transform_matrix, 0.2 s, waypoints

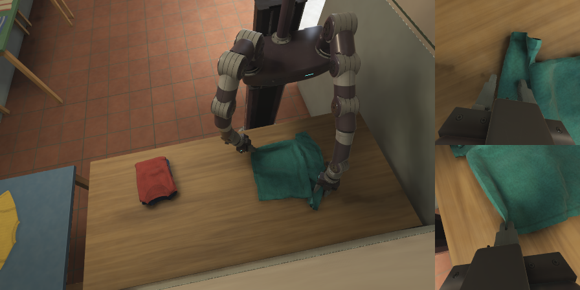R 280 -194 841, 16 60 -78, 96 -26 -1, 3. L 587 97 828, 27 -18 -94, -54 -84 0, 44. Base. Camera 813 -404 2073, -44 1 -90, 18 98 -7
right matrix: 0.213 0.964 0.156 0.280 0.753 -0.264 0.603 -0.194 0.623 -0.011 -0.782 0.841; gripper: 0.003
left matrix: 0.793 -0.544 0.274 0.587 -0.514 -0.839 -0.179 0.097 0.327 0.001 -0.945 0.828; gripper: 0.044
base: 0.000 0.000 0.000

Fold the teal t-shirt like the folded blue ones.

right matrix: 0.213 0.965 0.156 0.280 0.753 -0.264 0.603 -0.193 0.622 -0.011 -0.783 0.841; gripper: 0.000
left matrix: 0.792 -0.544 0.276 0.586 -0.514 -0.839 -0.178 0.095 0.329 -0.001 -0.944 0.822
